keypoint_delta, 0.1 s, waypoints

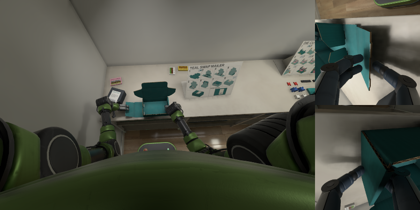R 92 944 374, -34 86 38, -94 -28 -21, 6, tips 0 -14 145, 12 10 146, -12 10 145. L -258 935 356, 66 74 15, -75 66 4, 18, tips 0 18 145, 12 -17 147, -12 -17 146. Base. Camera 978, 0 92 39, 100 0 0

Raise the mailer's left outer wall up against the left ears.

R501501500493498499505501502t500505498i500497499m500493497 L499500500506495500495505500t500496500i500505500m500504500 B500500500
